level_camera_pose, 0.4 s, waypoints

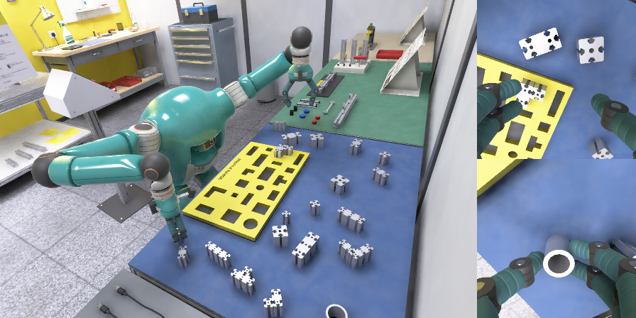R -248 616 584, 0 100 0, 49 0 -87, 21, tips 0 -19 146, 12 20 147, -12 18 147. L 192 445 1045, -1 100 0, 98 1 -22, 67, tips 0 43 145, 12 -41 147, -12 -41 147. Base. Camera 655, -6 55 84, 99 11 0
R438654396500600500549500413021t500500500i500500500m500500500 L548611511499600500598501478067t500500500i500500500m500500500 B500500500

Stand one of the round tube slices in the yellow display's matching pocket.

R438653396500600500549500413003t500518493i500487495m500488495 L548611511500600500597500477067t500501500m500499500
